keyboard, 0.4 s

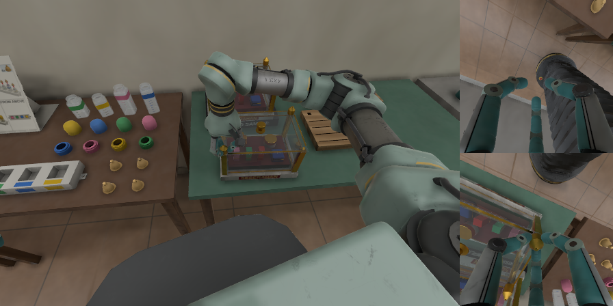R -18 465 385, 0 100 0, -100 0 3, 19, tips 0 -17 147, 15 9 147, -16 9 146. L -418 364 66, 0 100 0, 46 0 89, 34, tips 0 25 146, 21 -13 147, -22 -13 147. Base. Camera 637, 0 79 62, 100 0 0

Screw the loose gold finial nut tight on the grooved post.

R> e8 x16 thumb 0 7 -6 index -8 -4 -8 middle 8 -5 -7
